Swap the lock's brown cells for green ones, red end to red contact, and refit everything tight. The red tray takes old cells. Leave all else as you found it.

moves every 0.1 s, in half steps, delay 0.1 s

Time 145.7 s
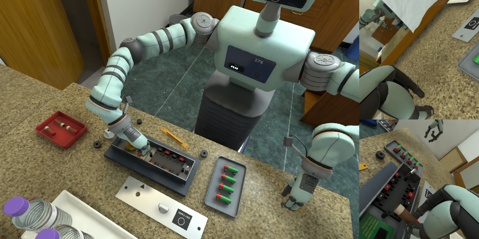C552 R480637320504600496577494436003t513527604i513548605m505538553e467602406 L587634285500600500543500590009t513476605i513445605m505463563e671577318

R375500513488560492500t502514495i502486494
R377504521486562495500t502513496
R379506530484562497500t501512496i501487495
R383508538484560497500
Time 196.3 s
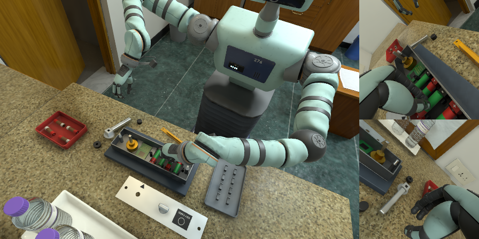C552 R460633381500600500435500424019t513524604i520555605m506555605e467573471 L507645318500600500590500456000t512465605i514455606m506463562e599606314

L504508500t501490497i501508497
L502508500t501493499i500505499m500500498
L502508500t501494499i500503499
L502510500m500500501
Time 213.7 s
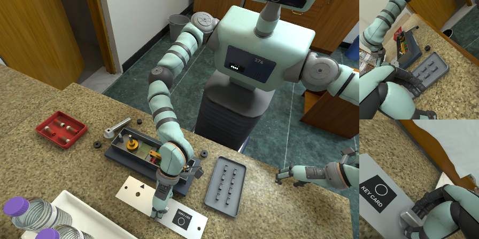C552 R501656284499600500456500410019t513524604i520555605m505554605e495610379 L595634297500600500597500475034t513484605i520438605m505437605e681587323

R500496504i500496500m500495500
Rt500503500i500501500m501500500
Rt501500500i500499500m500499499
Rt501509497i499495498m500495497
Rt502516494i498491497m499491496
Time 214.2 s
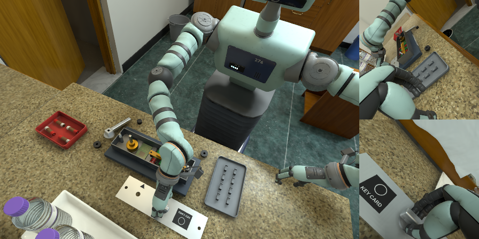C552 R501656284499600500456500410013t513526604i520553605m505551605e495611379 L595634297500600500597500475034t513484605i520438605m505437605e681587323

Rt501514496i499493498m499492497
Rt502516494i498492497m500491496
Rt502517494
Ri498491497
hold
Rt501518493m499491496
Rt501519493i499490497
hold
Rt501520493
Rt501520492
Rt501516494i499491497m500494497
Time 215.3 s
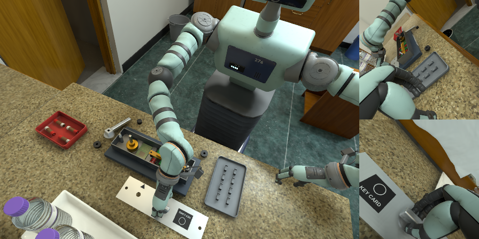C552 R501656284499600500456500410011t514527604i520553605m505548604e495611379 L595634297500600500597500475034t513484605i520438605m505437605e681587323

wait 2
R500470506
R500440510
R495414526t501518493i498490497m499493497e472460509
R492398546t501521492i498489496m499492496
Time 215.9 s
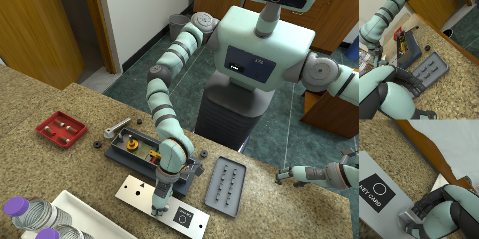C552 R501651284499600500456499410011t514527604i521553605m506548604e494608379 L594634297500600500597500475034t513484605i520438605m505437605e681587323

R485402568t502523491i498488496m499491496
R483418587m499491495
R478434599
R476452607502498498500t502522491i498487496m499489495
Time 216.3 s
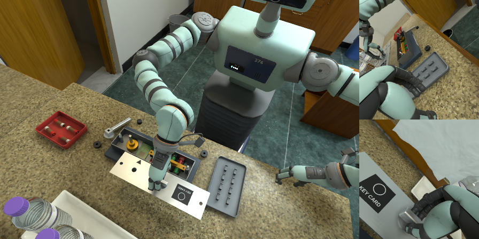C552 R498631298499600499456499410009t514529604i520551605m506548605e480600388 L595634297500600500597500475034t513484605i520438605m505437605e681587323

R478470609i498490497m499487495
R478488603
R485510572
R493526534
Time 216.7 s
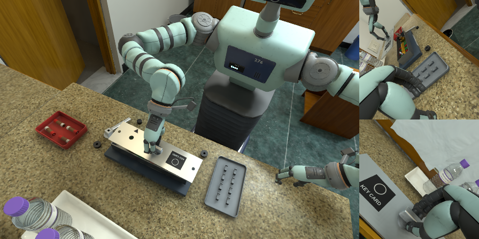C552 R493625321500600499457499410007t514529604i520549605m507548605e466597406 L594634297500600500597500475034t513484605i520438605m505437605e681587323

R498520512
hold
hold
hold
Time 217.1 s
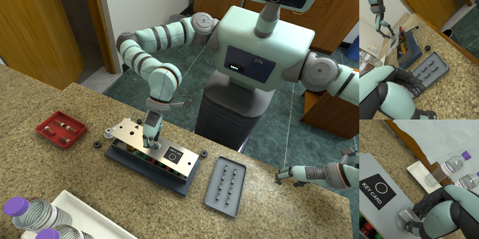C552 R492630325500600500457500410007t514529604i520549605m507548606e465599410 L594634297500600500597500475034t513484605i520438605m505437605e681587323

R498494504496492504500t500522490i499491496m498488492
R494494504492488508500
R496494504492492506500
R500494504
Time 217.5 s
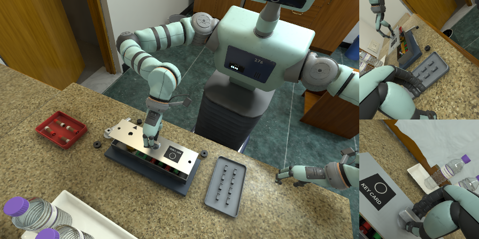C552 R491630325497600497461496408006t514529604i520548605m508548605e464600412 L594634297500600500597500475034t513484605i520438605m505437605e681587323

Ri498493497
hold
hold
R500496502504508496500
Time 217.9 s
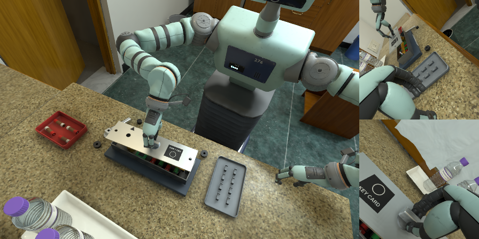C552 R491629325496600495462494408007t514529604i520548605m508548605e464600413 L594634297500600500597500475034t513484605i520438605m505437605e681587323

R498496502506516494500
R500494502502512496500
hold
hold
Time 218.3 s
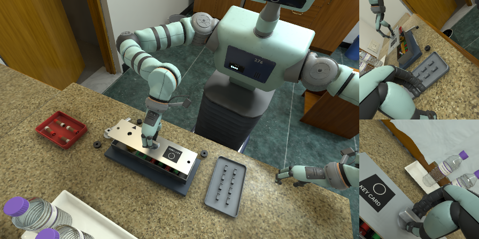C552 R491630325499600498455498411007t514529604i520548605m508548605e464599411 L594634297500600500597500475034t513484605i520438605m505437605e681587323

R500496502500500500500t502522491m496486493
hold
hold
R502498502500498500500
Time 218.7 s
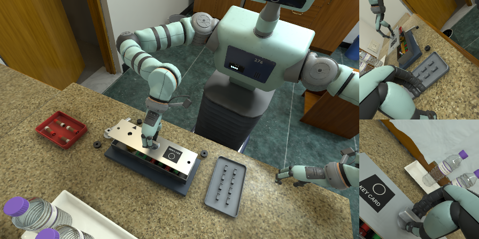C552 R491630325499600498455498411007t514529604i520548605m508548605e464599411 L594634297500600500597500475034t513484605i520438605m505437605e681587323

R502504502
R500510504500498500500
R500516504
R500520502
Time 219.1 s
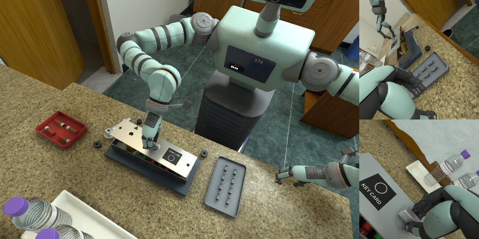C552 R491632325499600498456498410007t515529604i520548605m508547605e464600411 L594634297500600500597500475034t513484605i520438605m505437605e681587323

R500520502t501523490i499494498
R500516504
hold
Ri498491496m497490496
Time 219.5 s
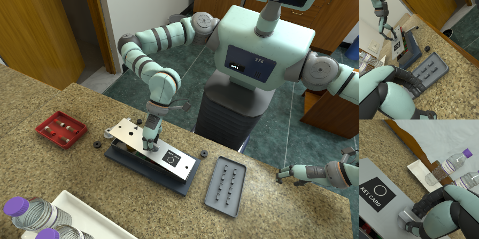C552 R491634325499600497456497410007t515529604i520548605m508547604e464602411 L595633297500600499597500475034t513484605i520438605m505437605e681587323

hold
R498514502
R498506502
R498498502
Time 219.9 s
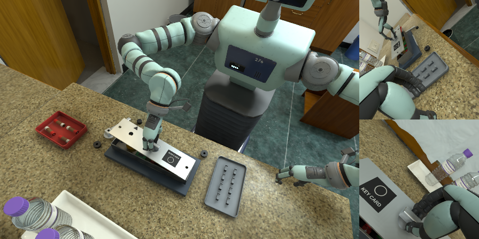C552 R491634325499600497456497410006t514529604i520548604m507547604e464602411 L595634297500600500597500475034t513484605i520438605m505437605e681587323

R498488502
R498482504
R500482504
hold
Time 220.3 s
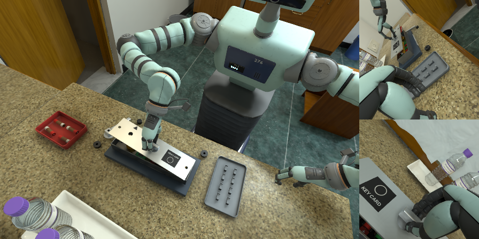C552 R491633325499600498456498410007t514529604i520548604m507547605e464601411 L594634296500600500597500475034t513484605i520438605m505437605e681587323

hold
Rm498489494
hold
R498496502500494494500
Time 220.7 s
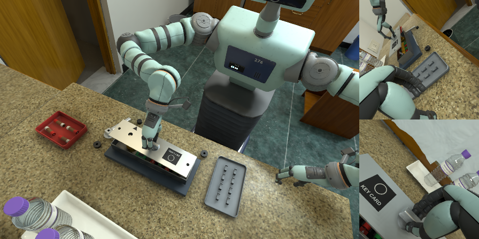C552 R491632325499600498456498410007t514529604i520548604m506548605e464600411 L594634297500600500597500475034t513484605i520438605m505437605e681587323

R498498502500490488500
R498506502500492492500
R500516502
R500520502
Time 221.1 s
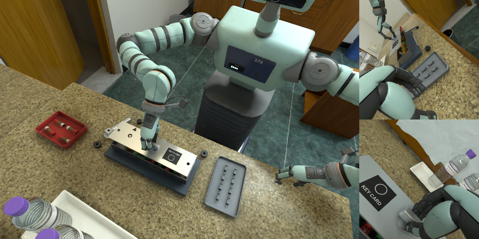C552 R491633325505600499461501408007t514529604i520548604m506547605e464603413 L594634297500600500597500475034t513484605i520438605m505437605e681587323

R500518504
R502510504
hold
hold
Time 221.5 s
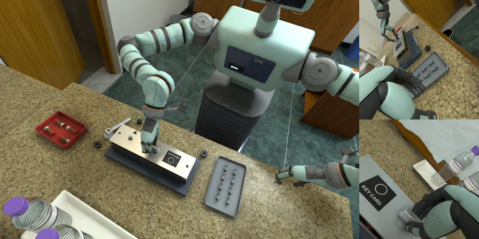C552 R491637325505600499461501408007t514529604i520548604m506547605e464604413 L594634297500600500597500475034t513484605i520438605m505437605e681587323

hold
R502492502500500502500
R502492502500498504500
R502502502
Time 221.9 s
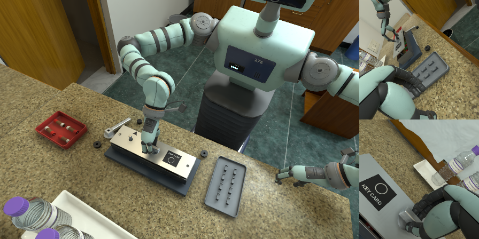C552 R491637325504600499461501408007t514529604i520548604m506547605e464604413 L594634297500600500597500475034t513484605i520438605m505437605e681587323

R502512502t501522491
R500516504
R500514504
R500506502
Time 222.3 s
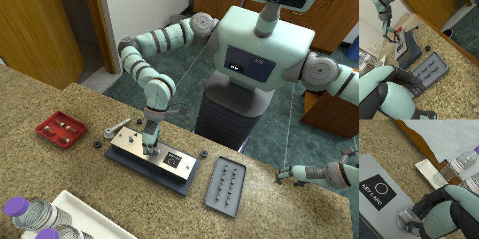C552 R491641325503600499462500408007t514529604i520548604m506547605e464607413 L594634297500600500597500475034t513484605i520438605m505437605e681587323

hold
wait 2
R500500502t500512496i499495498m499494497
Rt501500500i500499500m500499500
Rt500499500i500501500m500501500
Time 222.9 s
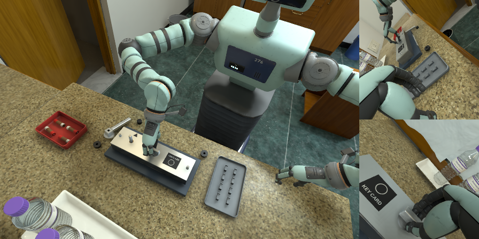C552 R491641325503600499462500408007t514529604i520548604m506547605e464607413 L595634297500600500597500475034t513484605i520438605m505437605e681587323

Rt500499500i500502500m500502500
Rt500498500i500503500m500502500
Rt500497500i500503500m500503500
Rt499493500i500506500m500508500
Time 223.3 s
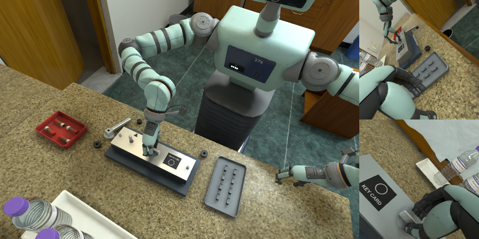C552 R491641325503600499462500408012t514526604i520551604m506550605e464607413 L595634297500600500597500475034t513484605i520438605m505437605e681587323

Ri500506501m500509501
Rt499497500i500507501m499508501
Ri500504501m499502500
R500484504500502500500i500501500 L488500510
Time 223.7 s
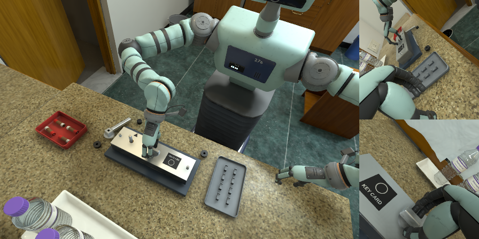C552 R491642325503600499462500408025t513521604i520558605m506558605e464607413 L594634297500600500597500475034t513484605i520438605m505437605e681587323

R500462504500506500500m500499500 L467504525
R488438506500516500500t499495500i500504500m500505500 L440510542
R470420509500532500500m500505500 L416516555e445534460
R443428516500544502500 L404520562
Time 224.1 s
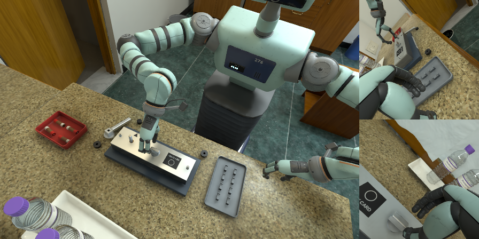C552 R489632325503600499453500412029t513519604i520560605m505560605e464602412 L585636303500600500597500475034t513484605i520438605m505437605e677590319

R413458523502550502500t500498500 L399520566
R397490528502552502500 L397520568
R395516530500552502500 L399520566
R397534528500552502500 L399520566
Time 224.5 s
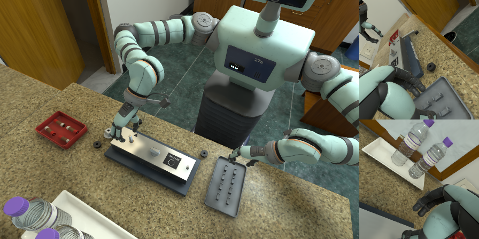C552 R469626330502600499423500436034t513516604i520562605m505563605e462594415 L562641317500600500597500475034t513484605i520438605m505437605e659598310

R403548526502552502500 L402520564
R409556525502552502500 L416518557
R417562523502550502500 L438512544
R433558520502542502500 L463506527
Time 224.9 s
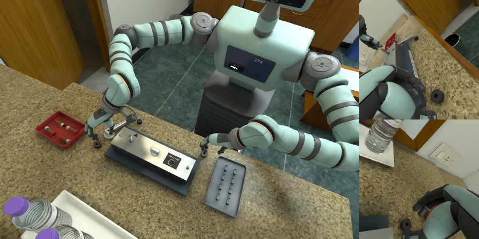C552 R448637335501600499404501471034t513516604i520562605m505563605e462596418 L542646329500600500597499475034t513484605i520438605m505437605e637605306

R453546514502530502500
R476528509500518502500 L500498502
R494510504500508502500
hold
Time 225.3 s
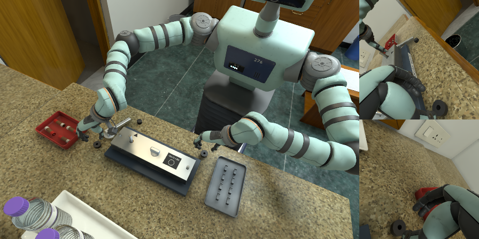C552 R438646337500600500400500491034t513516604i520562605m505563605e462601416 L538647332500600500597500475034t513484605i520438605m505437605e631606306

hold
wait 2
R504496500
L504498500
hold
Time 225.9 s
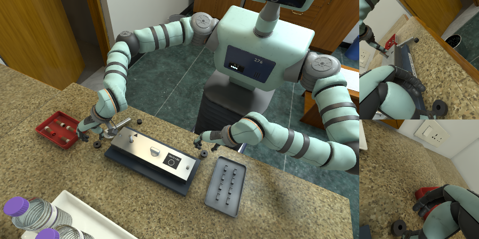C552 R438646337500600500400500491034t513516604i520562605m505563605e463601415 L538647331500600500597500475034t513484605i520438605m505437605e631607306

R502496500 L502496500
hold
hold
R502514502 L502516502
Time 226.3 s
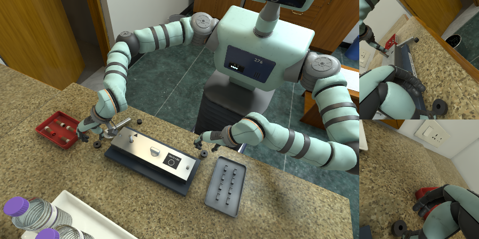C552 R438646337500600500400500491034t513516604i520562605m505563605e463601415 L539647331500600500597500475034t513484605i520438605m505437605e632607306

R502532504 L502534502
R504536504 L500536502
R504530502 L500530502
R502524502 L502524502
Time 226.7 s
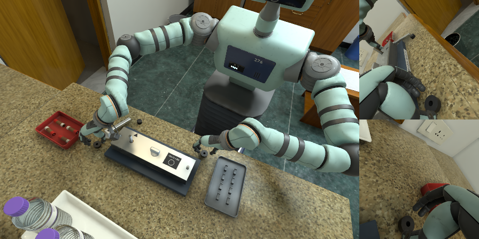C552 R439653337500600500400500491034t513516604i520562605m505563605e463604415 L538654331500600500597500475034t513484605i520438605m505437605e632610306

R502518502t500503500i500497500m500497500 L502518502t500496499i500501500m500502500
R502508502t500505500i500495500m500495500 L502510502t500494499i500504500m500504500
R502502502t500505500i500495500 Lt500494500m500504500
Rt500504500i500495500m500495500 L502498502i500504500m500504500
